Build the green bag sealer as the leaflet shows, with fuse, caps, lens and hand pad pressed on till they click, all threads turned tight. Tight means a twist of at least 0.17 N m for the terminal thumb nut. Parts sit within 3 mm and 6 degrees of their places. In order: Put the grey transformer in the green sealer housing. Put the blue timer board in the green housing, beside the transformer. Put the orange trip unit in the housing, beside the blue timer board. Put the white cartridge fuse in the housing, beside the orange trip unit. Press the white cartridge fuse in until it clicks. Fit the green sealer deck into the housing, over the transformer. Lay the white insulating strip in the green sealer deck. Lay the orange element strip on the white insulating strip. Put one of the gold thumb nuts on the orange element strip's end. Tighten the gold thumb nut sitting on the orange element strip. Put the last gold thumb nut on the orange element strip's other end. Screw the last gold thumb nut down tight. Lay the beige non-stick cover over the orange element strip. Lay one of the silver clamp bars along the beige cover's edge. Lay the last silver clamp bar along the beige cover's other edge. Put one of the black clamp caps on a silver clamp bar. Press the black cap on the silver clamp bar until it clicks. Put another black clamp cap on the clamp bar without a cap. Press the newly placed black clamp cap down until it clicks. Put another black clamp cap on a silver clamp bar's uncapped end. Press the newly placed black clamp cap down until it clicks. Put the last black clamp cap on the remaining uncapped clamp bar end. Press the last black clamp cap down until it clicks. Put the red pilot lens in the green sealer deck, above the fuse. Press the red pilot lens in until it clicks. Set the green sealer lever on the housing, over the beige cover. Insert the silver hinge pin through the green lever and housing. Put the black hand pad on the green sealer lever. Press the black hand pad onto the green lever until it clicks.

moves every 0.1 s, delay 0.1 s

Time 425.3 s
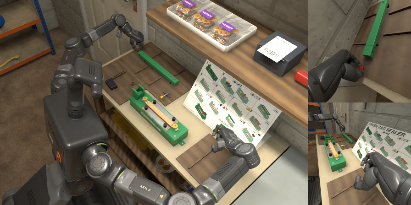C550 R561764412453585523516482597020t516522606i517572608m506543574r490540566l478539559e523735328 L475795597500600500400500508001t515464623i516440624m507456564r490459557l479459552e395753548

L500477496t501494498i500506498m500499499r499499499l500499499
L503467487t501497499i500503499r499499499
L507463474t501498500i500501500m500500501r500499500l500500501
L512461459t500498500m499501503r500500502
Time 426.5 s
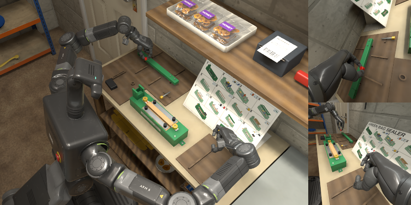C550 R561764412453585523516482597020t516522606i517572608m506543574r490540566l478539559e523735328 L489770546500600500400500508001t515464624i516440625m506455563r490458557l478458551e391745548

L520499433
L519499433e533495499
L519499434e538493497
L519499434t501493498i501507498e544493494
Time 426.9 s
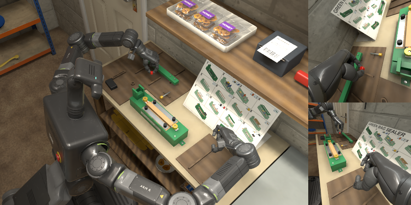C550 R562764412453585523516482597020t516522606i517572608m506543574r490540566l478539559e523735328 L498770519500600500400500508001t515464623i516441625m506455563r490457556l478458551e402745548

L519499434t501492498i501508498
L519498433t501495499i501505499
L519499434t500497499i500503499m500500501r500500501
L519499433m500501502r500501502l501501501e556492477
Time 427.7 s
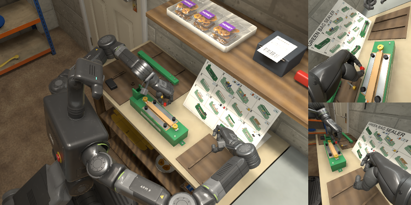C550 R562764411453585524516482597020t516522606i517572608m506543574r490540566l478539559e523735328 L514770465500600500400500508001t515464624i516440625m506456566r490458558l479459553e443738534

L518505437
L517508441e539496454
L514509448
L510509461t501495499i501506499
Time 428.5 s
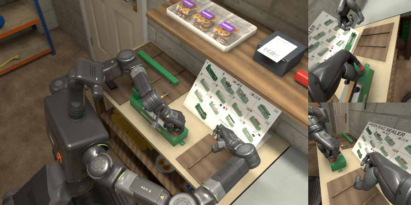C550 R562764411453585524516482597020t516522606i517572608m506543574r490540566l478539559e523735328 L524777430500600500400500508001t515464624i516440625m506456566r490458559l479459553e468738506

Li501504499
hold
hold
L498499501
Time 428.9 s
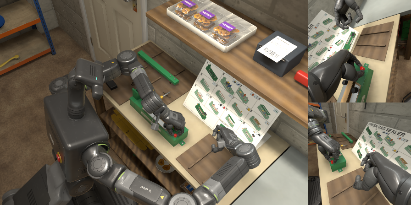C550 R562764411453585524516482597020t516522606i517572608m506543574r490540566l478539559e523735328 L524779430500600500400500508001t515464624i516440625m506456566r490458559l478459554e468739506

hold
L499499501
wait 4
L498499502
L498500504499500499500
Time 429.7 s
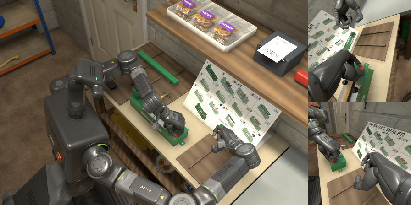C550 R562764411453585524516482597020t516522606i517572608m506543574r490540566l478539559e523735328 L524779431500600500400500508001t515464624i516440625m506456567r490458559l478459554e468740506

L499501504
L499501502
L499501501
L500500501
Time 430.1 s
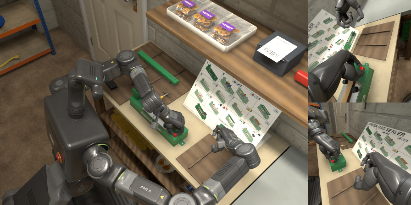C550 R562764411453585524517482597020t516522606i517572608m506543574r490540566l478539559e523735328 L524780432501600499400501508001t515464624i516440625m506456567r490458559l478459554e468740507

L500500501
L500500501
L499501501
L499501500
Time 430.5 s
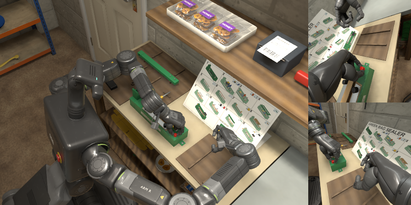C550 R562764411453585524516482597020t516522606i517572608m506543574r490540566l478539559e523735328 L525780432501600499400501508001t515464624i516440625m506456567r490458559l478459554e468741507

L498501500
L498502500t502496499i500505498
Li500504498
L499500500499500500500i500503499
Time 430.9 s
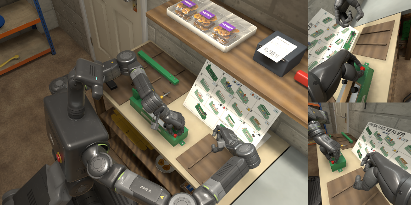C550 R562764411453585524516482597020t516522606i517572608m506543574r490540566l478539559e523735328 L524781432501600499400501508001t515464624i516441625m506456567r490458559l478459554e468741507

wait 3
Lt500498500i500501500
Lt500501500i500499500
Lt500501500i500499500
Lt500502500i500498500
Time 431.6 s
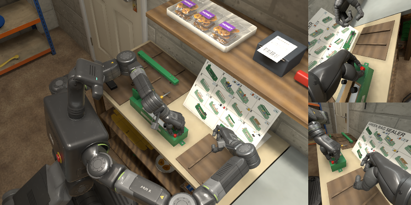C550 R562764411453585524516482597020t516522606i517572608m506543574r490540566l478539559e523735328 L524781432500600498400501508002t515466624i516440625m506456567r490458559l478459554e468742508

Lt501502500i500497500
Lt501502500
Li500499500
Lt500503500m500500502r500500502l500500502
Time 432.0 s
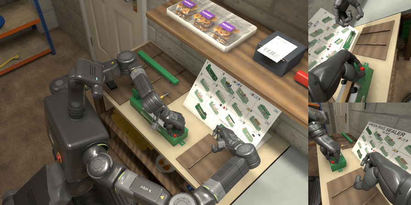C550 R562764411453585524516482597020t516522606i517572608m506543574r490540566l478539559e523735328 L524781432500600498400501508006t516468624i516438625m506456567r490458559l478459554e468742507

L498495500i499499500m500501505r500500503
L499491500t499499500i499498501m500500507r500502507l500502505
L500489499501500500500t500495500i500502501
L502491498502500500500
L502494497t500495500i501506500m500500501
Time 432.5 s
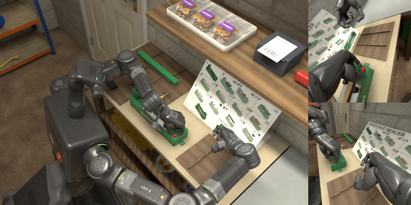C550 R562764411453585524516482597020t516522606i517572608m506543574r490540566l478539559e523735328 L525779432500600499400500508007t515468624i515436626m506456573r490460565l478461558e468740507

L500498499t500496500i501506500
Lt499496500i500506500
Lt500496500i500506500
L499499500t500496500i501506499
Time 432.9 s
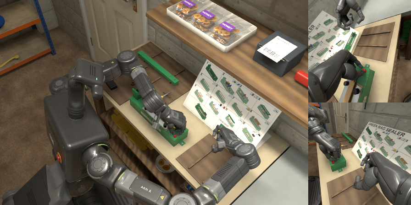C550 R562764411453585524517482597020t516522606i517572608m506543574r490540566l478539559e523735328 L525778431500600500400500508000t515463624i516443626m506456574r490460566l478461559e468739506

Lt500496500i501505499
Lt500497499i501505499
Lt501494498i501507498m500500498r500499498l501499499
Lt501496498i501506498m500500497r500500497l501499498
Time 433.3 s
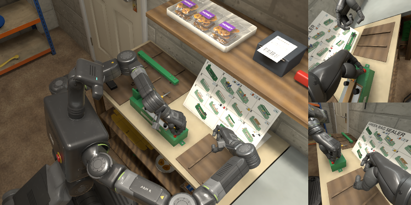C550 R562764411453585524516482597020t516522606i517572608m506543574r490540566l478539559e523735328 L525778431500600500400500508000t515460625i517448626m506456574r490460566l478461559e469739506

L498499502m500500497l501500497
Lm500500497r500500497l500500498
Lt500495499m500500497l500500498
hold
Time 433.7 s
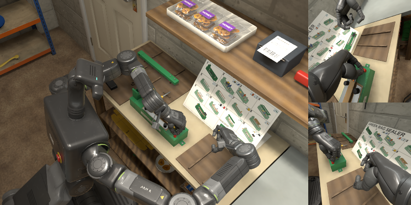C550 R562764411453585524516482597020t516522606i517572608m506543574r490540566l478539559e523735328 L525778431500600500400500508000t515460624i517449625m506456571r490460563l479461557e468739506

L499499500t500496499r500499498
hold
hold
L499502500i500504499
L499504500
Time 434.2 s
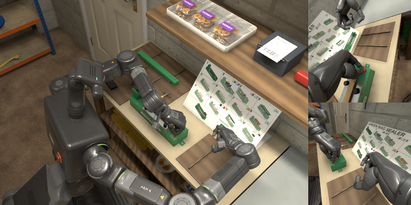C550 R562764411453585524516482597020t516522606i517572608m506543574r490540566l478539559e523735328 L525778431500600500400500508000t515460624i517449625m506456569r490459561l479460555e468740506

L498505500
L499507501t501491497i502509497m500500499l500499499e500501499
L499509501t502489496i502512495m500500497r499499498l500499498
L499511501t502488496r499499497
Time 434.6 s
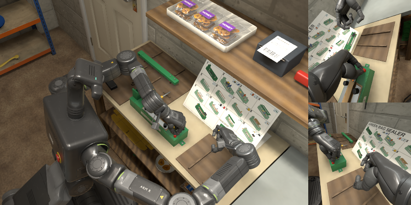C550 R561764411453585524516482597020t516522606i517572608m506543574r490540566l478539559e523735328 L525779431501600500400501508000t514460624i517449625m506456568r490459560l479460555e468740506

L499514501m500500497l500499498
L500515501m500499498r500499498l500499498
L500517501m500499498r500499498
L500520501m500499498
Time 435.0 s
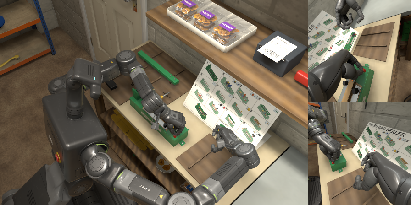C550 R561764411453585524516482597020t516522606i517572608m506543574r490540566l478539559e523735329 L525779431501600499400501508000t513459624i517449625m506456564r490458557l478458552e468740506

L500522502l500500499
R501500501 L501500501500500500500
L501500502500500501500t503489497
L501501501
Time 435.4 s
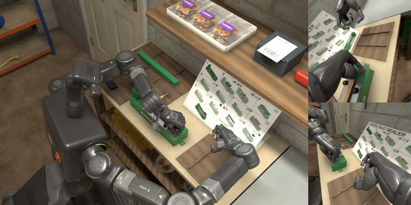C550 R561764411453585524516482597020t516522606i517572608m506543574r490540566l478539559e523735329 L525779431501600500400501508000t514458624i517449625m506455563r490457556l478458551e468740506

hold
hold
hold
L499502501501499500500
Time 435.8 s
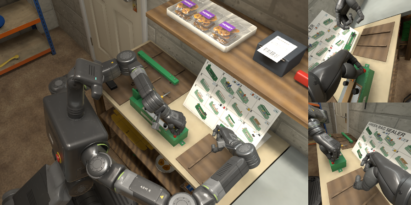C550 R562764411453585524517482597020t516522606i517572608m506543574r490540566l478539559e523735329 L525779431500600499400500508000t514460624i517450625m506455563r490457556l478458551e468740506

hold
L499495501500500500500t502495497i501504498m500501502r500501502l501500501
L499486501t501506499i499492500m500501506r500503504l500501503
L499479501500500500500t501514500i498484500m500503509r500502508l501502507
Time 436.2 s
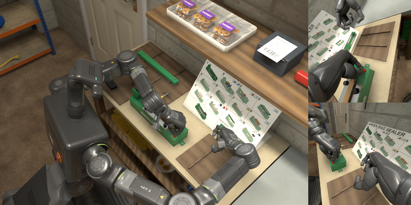C550 R562764411453585524517482597020t516522606i517572608m506543574r490540566l478539559e523735329 L525778431500600500400500508000t514460624i517449625m506456564r490458557l478458552e468739506

L498478500t501514501i498484501m500500504r500501507l500502504
R498499500 L498486500m500501504
Lm500500502r500500502l500500502
Lm500500502r500500502
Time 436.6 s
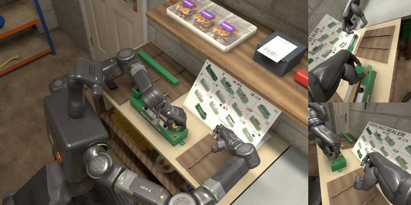C550 R562764411453585524516482597020t516522606i517572608m506543574r490540566l478539559e523735328 L525771431500600500400500508013t515474624i515433626m507457571r490460565l478461556e468736505

L499499501m500499502r500500501
Ll501500501
Lt500501500i500498500m500500502
Lt500509501i501489501m499499512
Lt499522502i503476502m498489533
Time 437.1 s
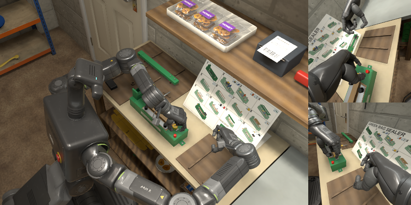C550 R562764412453585524516482597020t516522606i517572608m506543574r490540566l478539559e523735328 L525771431500600500400500508015t515475624i515432626m507457574r490460566l479461559e468736505

Lt500532500i506469500m497463547l500500501
Lt500529497i505475497m500442537
Li506486496m502453517
Lm502470503
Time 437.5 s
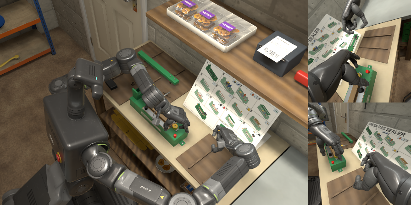C550 R562764412453585524516482597020t516522606i517572608m506543574r490540566l478539559e523735328 L525771431500600500400500508077t515505625i520401626m504424623r490460566l479461559e468736505

Lm501488500
hold
hold
L497499509500498500500t500493502i501500500m500502500
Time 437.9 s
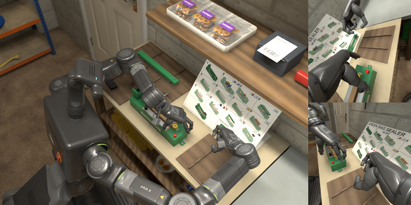C550 R562764412453585524516482597020t516522606i517572608m506543574r490540566l478539559e523735328 L525771431500600500400500508096t515512623i523398626m506394626r490460566l479461560e468736505

L495499520500496500500t500487502i500506500m500508500
L493500537500493500500t500485501i500509500m500512500e484500526
L490500551499491501500t500489500m500511500e477501534
L488500561499489501500t500491499i500508499m500511500e471502539
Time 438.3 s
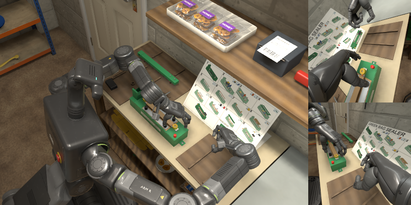C550 R562764411453585524516482597020t516522606i517572608m506543574r490540566l478539559e523735328 L524772441500600500400500501078t515498625i523407626m506403626r490460566l479461560e465736510

L487500564500489501500t500490500i500509500m500512500
L488500566500488501500t500488500i500510500m500512500
L488500566500488501500t500495500i500511500m500512500
L487500566500488502500t500497500i500504500m500505500
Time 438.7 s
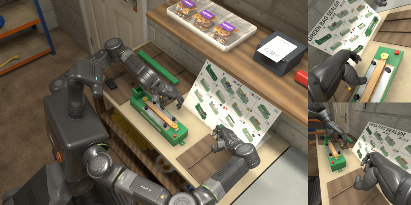C550 R562764412453585524517482597020t516522606i517572608m506543574r490540566l478539559e523735328 L519772467499600499401498484054t515486625i523417626m506418626r490460566l479461560e452737527

L487500566500488502500t500498500i500505500m500504500e462501526
L488500566500487501500t500497500
L488500566501487501500i500503499m500503499
L487501566501488501500t500499500i500501500m500501500
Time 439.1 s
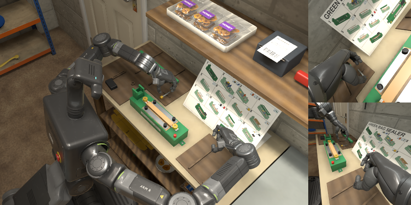C550 R562764412453585524516482597020t516522606i517572608m506543574r490540566l478539559e523735328 L514772494497600498405497468045t515484625i523424626m506423626r490460566l479461560e436739538

L487500566500488501500
L487501566500488501500e468502512
L487501566500488501500e472499509
L488500566500488501500
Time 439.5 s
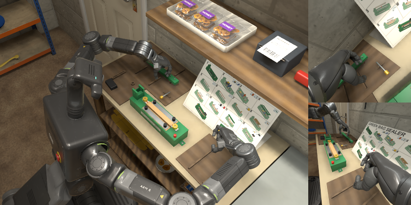C550 R562764412453585524516482597020t516522606i517572608m506543574r490540566l478539559e523735328 L510773521495600498412495452044t515483625i523424626m506424626r490460566l479461560e422741544

L488500564500488501500
L489500559500489501500
L490501550501491501500
L492504537501493500500
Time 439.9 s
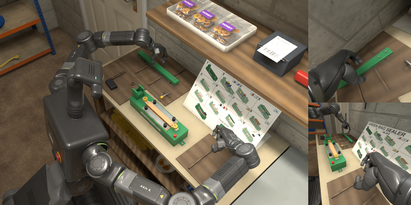C550 R562764412453585524517482597020t516522606i517572608m506543574r490540566l478539559e523735328 L505773546494600496421493439044t515483625i523424626m506424626r490460566l479461560e413742547

L494507524501495500500
L497510512
L499511503
L499509500
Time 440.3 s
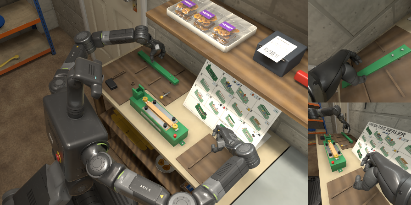C550 R561764412453585524516482597020t516522606i517572608m506543574r490540566l478539559e523735328 L504777555494600497425493434044t515483625i523424626m506424626r490460566l479461560e411743547

L499504499
L499501500
hold
hold
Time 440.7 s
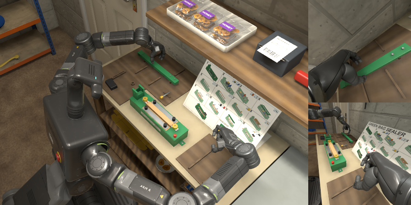C550 R562764412453585524516482597020t516522606i517572608m506543574r490540566l478539559e523735328 L504779555494600497425493434044t515483625i523424626m506424626r490460566l479461560e410744547

hold
L500507499499500501500
L501516499498500501500e502503500
L501523499497501502500
L501524499497501502500
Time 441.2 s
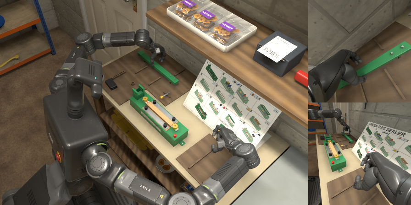C550 R561764412453585524517482597020t516522606i517572608m506543574r490540566l478539559e523735328 L504782554493600496425492435044t515483625i523424626m506424626r490460566l479461560e411745547

L500520499
L500513499
L499506500
L499502499
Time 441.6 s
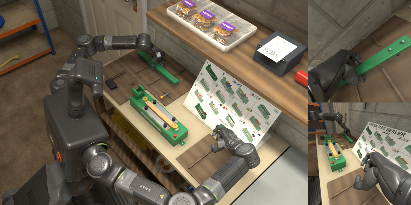C550 R562764412453585523516482597020t516522606i517572608m506543574r490540566l478539559e523735328 L505791554491599493425489435044t515483625i523424626m506424626r490460566l479461560e411748547

L499500500
hold
Lt500497500i500504500m500503500
Lt500495500i500506500m500505500
Lt500495500i500506500m500505500
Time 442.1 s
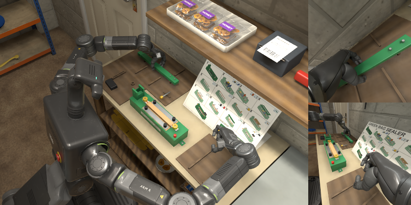C550 R562764412453585524516482597020t516522606i517572608m506543574r490540566l478539559e523735328 L505792554491599493424489435043t515483625i523425626m506424626r490460566l479461560e411748547

Lt500495500i500506500m500505500
Lt500495500i500507500m500505500
Lt500495500i500507500m500506500
Lt500500499i500502500m500506500
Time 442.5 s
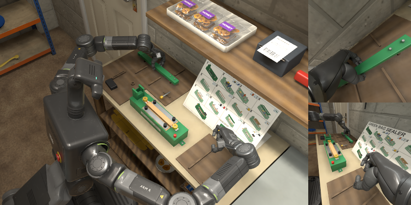C550 R562764412453585524516482597020t516522606i517572608m506543574r490540566l478539559e523735328 L505792554491599493424489435030t515477625i523433626m506431626r490460566l479461560e411748547

Li500501499m500503500
Lt501487497i499508498m500504498r500500499l500500499
Lt502475494i499512496m500508496r500500497l500500497
Lt503467490i498516495m500512494l501500497
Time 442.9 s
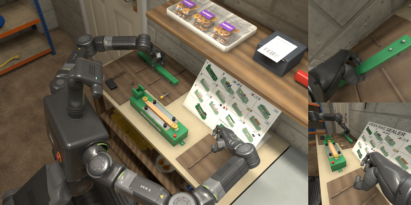C550 R562764412453585523516482597020t516522606i517572608m506543574r490540566l478539559e523735328 L505792554491599493424489435028t515478624i524435626m506435626r490460566l479461560e411748547

Lt503469490r500500497
Lr500500497l501499498
Ll501500498
Lr500500497l500500498
